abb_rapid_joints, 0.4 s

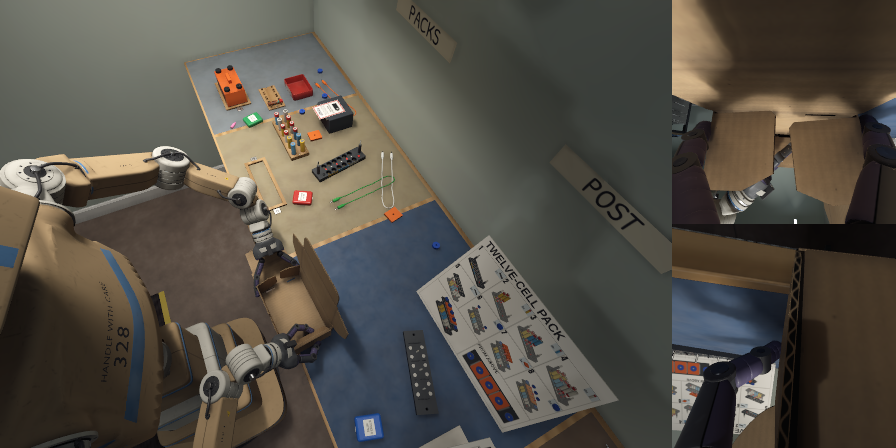R joints 17 18 -70 100 53 -60 -75, 437 -137 879, 75 2 -66, -8 99 -6, 23, tips 0 -8 145, 0 32 146. L joints 54 27 -81 63 -43 22 -60, 409 71 868, -2 -79 -61, 100 1 -4, 126, tips 0 77 144, 0 -76 145. Torso joints 602. Base. Camera 382 -319 1869, 24 44 -86, 90 -43 3
T_ROB_R: MoveAbsJ [17.3,18.2,-70.4,99.8,52.6,-59.8,-75.3], vmax, fine, tool0;
T_ROB_R: g_MoveTo 23.1;
T_ROB_R: Set_thumb [0.0,-8.0,145.1];
T_ROB_R: Set_index [0.0,31.7,145.6];
T_ROB_L: MoveAbsJ [53.5,26.6,-80.6,63.1,-43.4,22.5,-60.1], vmax, fine, tool0;
T_ROB_L: g_MoveTo 126.1;
T_ROB_L: Set_thumb [0.0,77.4,144.3];
T_ROB_L: Set_index [0.0,-76.4,144.9];
Set_torso [602.3];
Set_base [0.0,0.0,0.0];

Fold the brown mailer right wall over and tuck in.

T_ROB_R: MoveAbsJ [16.9,18.6,-70.4,100.1,52.3,-58.9,-74.8], vmax, fine, tool0;
T_ROB_R: g_MoveTo 8.4;
T_ROB_R: Set_thumb [0.0,23.5,124.8];
T_ROB_R: Set_index [0.0,-13.5,123.9];
T_ROB_L: MoveAbsJ [53.6,26.5,-80.6,62.9,-43.5,22.5,-60.0], vmax, fine, tool0;
T_ROB_L: g_MoveTo 121.6;
T_ROB_L: Set_thumb [0.0,73.1,146.0];
T_ROB_L: Set_index [0.0,-67.6,148.5];
Set_base [0.1,-0.1,0.0];
